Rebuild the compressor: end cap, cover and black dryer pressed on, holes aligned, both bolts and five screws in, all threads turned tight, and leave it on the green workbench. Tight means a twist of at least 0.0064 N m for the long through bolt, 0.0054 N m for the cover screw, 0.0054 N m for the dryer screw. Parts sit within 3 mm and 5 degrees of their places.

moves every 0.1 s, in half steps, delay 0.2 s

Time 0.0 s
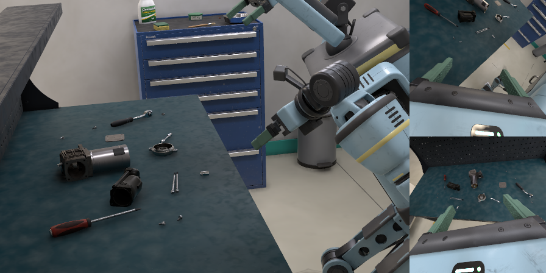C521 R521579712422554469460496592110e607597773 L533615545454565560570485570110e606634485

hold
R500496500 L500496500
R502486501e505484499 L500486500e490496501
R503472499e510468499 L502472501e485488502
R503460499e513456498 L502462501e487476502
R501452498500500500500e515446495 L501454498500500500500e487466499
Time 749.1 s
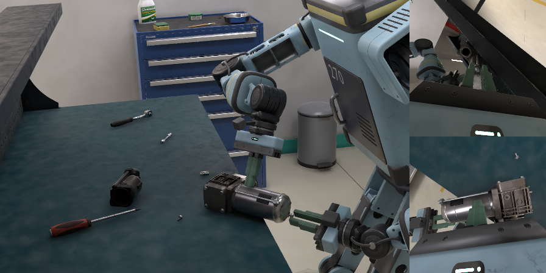C521 R521661580475590464418500557000e515616673 L549680575419499558452558434013e649639510

L500500500552502464500
L500500500513500489486
L498502499465498523500e515506521
L498504496425498551500
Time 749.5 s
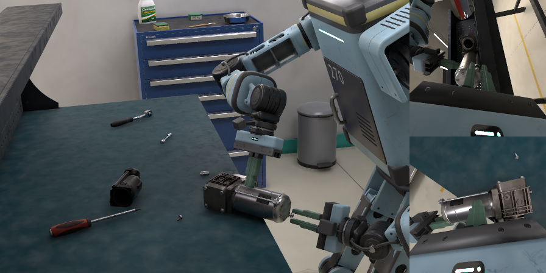C521 R521661580475590464418500557000e515616673 L549679575419499558479594472008e646638506

L498504496410500561500
L498502496414500558500
L499502497445498537500
L500500500487498511510
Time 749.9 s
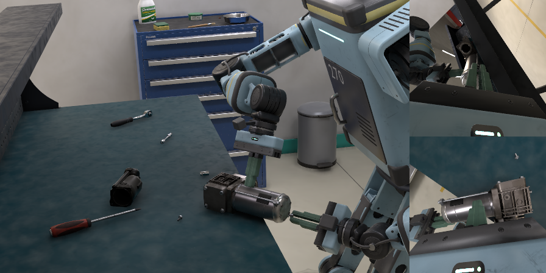C521 R521661580475590464418500557000e515615673 L548680575419499558450554432006e650640512

L500498500535500477507
L502498501575502449500
L500498500592502439500
L499498502589502441500
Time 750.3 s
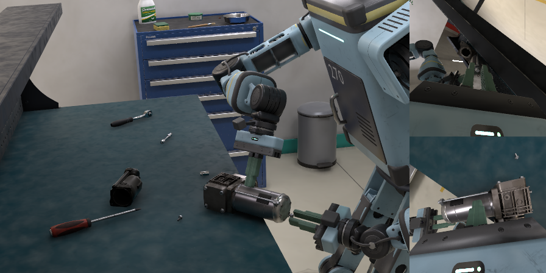C521 R521661580475590464418500557000e515615673 L549680575419499558452557433013e649639510

L497498501555502463500
L498500499515500490486
L499502497465498523500
L499504497425498551500
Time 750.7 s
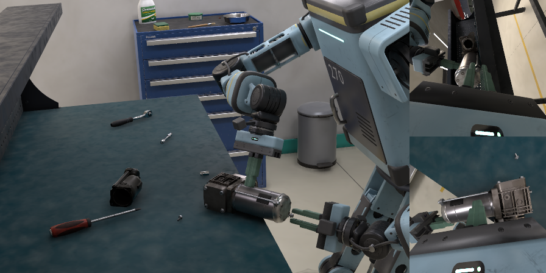C521 R521661580475590464418500557000e515615673 L549679575419499558479594473009e646638506

L498504496410498561500
L498504496414498558500
L499502497445500537500e519506527
L500502500485500510510
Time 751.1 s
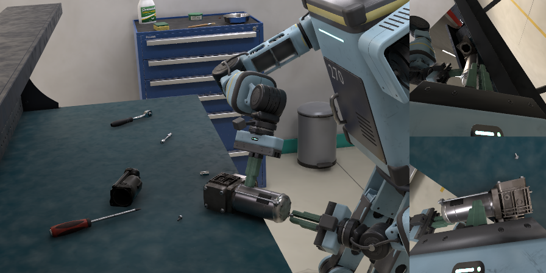C521 R521661580475590464418500557000e515615673 L548680575419499558451554432006e650640512

L502500501535500477507
L500498500575500449500
L497496501591502438500
L499498502587502440500
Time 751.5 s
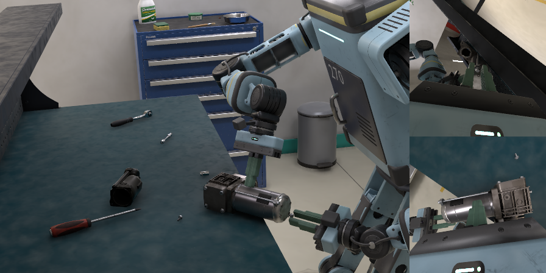C521 R521661580475590464418500557000e515616673 L549680575419499558452557433013e650639511

L500500500555500463500
L500500500515500490486
L498502499467500524500
L498502496425500551500
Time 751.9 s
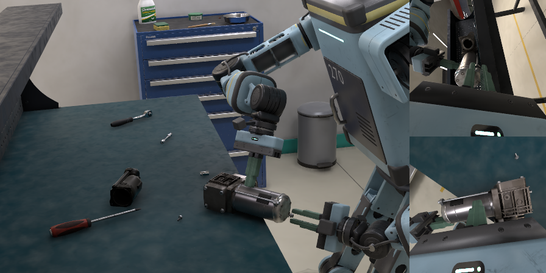C521 R521661580475590464418500557000e515615673 L549679575418500558479594472013e646638507

L498504496410498561500
L498502496414498558500
L498502496445498537500
L498500499485500510510
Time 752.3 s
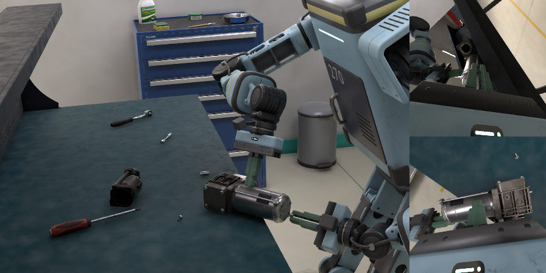C521 R521661580475590464418500557000e515616673 L548680575419499558454562437006e649639511

L500498500535500477507
L501496503574500451500
L499498502590502439500
L500498500589502441500
